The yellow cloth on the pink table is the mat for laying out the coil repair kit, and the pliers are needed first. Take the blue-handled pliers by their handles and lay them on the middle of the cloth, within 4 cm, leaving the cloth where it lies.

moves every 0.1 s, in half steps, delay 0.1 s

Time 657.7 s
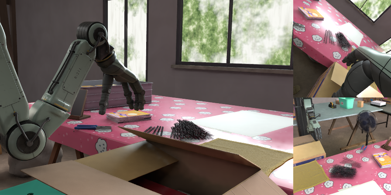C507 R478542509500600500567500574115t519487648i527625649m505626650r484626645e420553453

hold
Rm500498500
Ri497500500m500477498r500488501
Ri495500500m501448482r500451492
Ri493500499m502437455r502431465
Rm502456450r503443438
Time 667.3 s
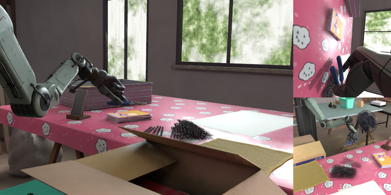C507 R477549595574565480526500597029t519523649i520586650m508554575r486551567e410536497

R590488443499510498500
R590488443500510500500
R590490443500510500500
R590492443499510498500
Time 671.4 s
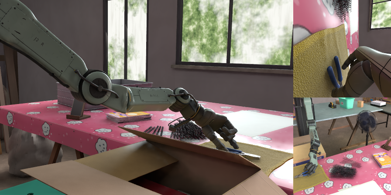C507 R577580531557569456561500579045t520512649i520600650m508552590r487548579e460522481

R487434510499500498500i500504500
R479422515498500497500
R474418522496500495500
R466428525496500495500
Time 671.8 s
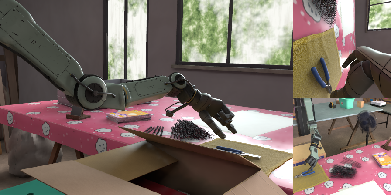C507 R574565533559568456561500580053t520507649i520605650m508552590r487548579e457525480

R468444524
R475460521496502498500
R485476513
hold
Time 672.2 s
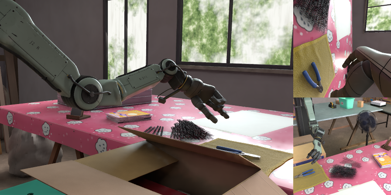C507 R568554538560565454561500579053t520507649i520606650m508552590r487548579e453526483

R498498501500500500500
hold
hold
hold
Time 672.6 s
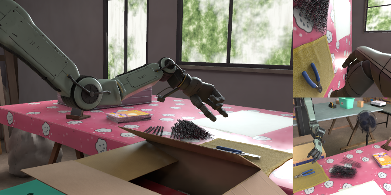C507 R567553538560565454561500579053t520507649i520606650m508552590r487548579e453526484

hold
hold
hold
hold
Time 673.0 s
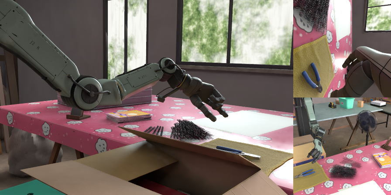C507 R567553538560565454561500579053t520507649i520606650m508552590r487548579e453526484

done
